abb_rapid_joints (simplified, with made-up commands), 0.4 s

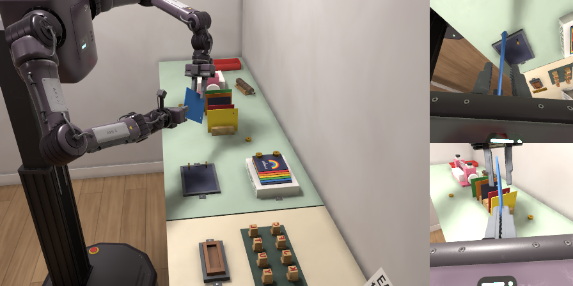R joints 24 38 -73 105 2 2 26, 423 99 233, 41 89 -19, 91 -39 15, 2. L joints 84 60 -100 98 -61 18 14, 466 203 240, -6 -46 -88, 91 -39 14, 28. Torso joints 944. Base. Camera 620 -1291 913, -5 86 -51, 100 5 -2
T_ROB_R: MoveAbsJ [24.1,38.5,-73.3,104.7,1.5,2.3,26.1], v10, fine, tool0;
T_ROB_R: g_MoveTo 1.7;
T_ROB_L: MoveAbsJ [83.9,59.5,-100.1,97.9,-60.5,18.5,14.5], v10, fine, tool0;
T_ROB_L: g_MoveTo 27.7;
Set_torso [944.2];
Set_base [0.0,0.0,0.0];

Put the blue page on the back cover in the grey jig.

T_ROB_R: MoveAbsJ [22.8,39.6,-72.7,103.4,1.6,5.1,28.2], v50, fine, tool0;
T_ROB_R: g_MoveTo 0.2;
T_ROB_L: MoveAbsJ [86.8,60.2,-101.8,99.2,-60.8,18.7,15.2], v30, fine, tool0;
Set_base [0.1,0.1,0.0];
